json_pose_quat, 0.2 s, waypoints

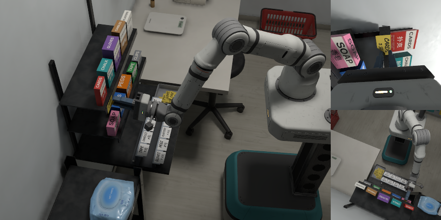R 763 208 310, 98 -10 14, -14 2 99, 14. Camera 487 1201 1446, 6 -65 -76, -100 -9 0
{"arm": {"position": [0.763, 0.208, 0.310], "rotation": [0.563, 0.485, 0.438, 0.505], "gripper": 0.014}}

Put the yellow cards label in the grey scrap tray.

{"arm": {"position": [0.763, 0.208, 0.302], "rotation": [0.563, 0.486, 0.437, 0.506]}}
